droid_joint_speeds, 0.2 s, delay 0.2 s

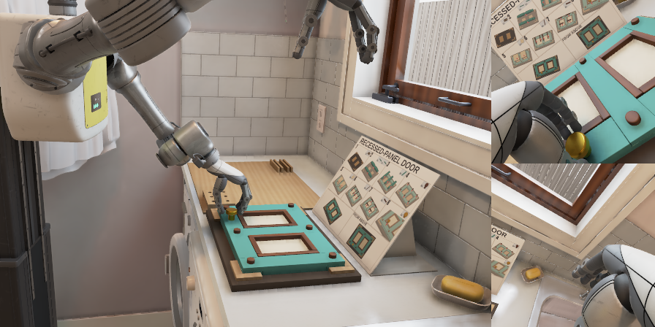R joints 79 74 -38 94 -104 96 -141, 626 -316 528, 0 0 -100, 99 -11 0, 104, tips 9 -10 133, 25 112 135, 7 113 135, -11 113 131. L joints 30 24 -70 124 -2 -107 87, 471 37 76, 1 0 -100, -99 -16 -1, 34, tips 14 -26 134, 25 -76 135, 6 -76 135, -12 -77 132. Torso joints 915. Base. Camera 423 -1147 560, 7 96 -28, 100 -6 5

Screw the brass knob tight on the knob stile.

[0.00, 0.00, 0.00, 0.00, 0.00, 0.00, 0.00, 0.00, 0.000, 0.000, 0.000, 0.000, 0.000, 0.000, 0.000, 0.000, 0.000, 0.000, 0.000, 0.000, 0.00, 0.00, 0.00, 0.00, 0.00, 0.00, 0.00, 0.75, 0.005, -0.010, 0.000, 0.000, 0.010, 0.000, 0.000, 0.010, 0.000, 0.000, 0.015, 0.000, 0.000, 0.000, 0.000, 0.00]
